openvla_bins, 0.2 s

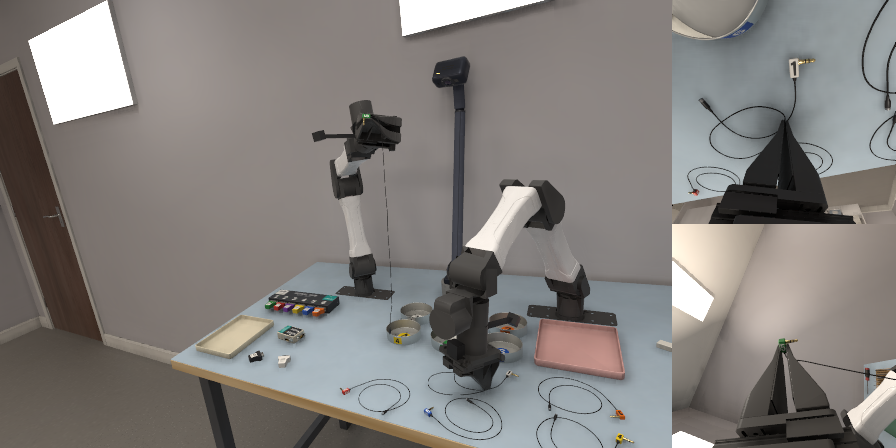R 66 -219 815, 19 -4 -98, -5 100 -5, 7. L 307 326 803, 4 98 19, 41 16 -90, 2. Camera 1361, -14 -96 -24

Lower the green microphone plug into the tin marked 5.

128 128 128 128 128 128 18 128 128 128 128 128 128 5
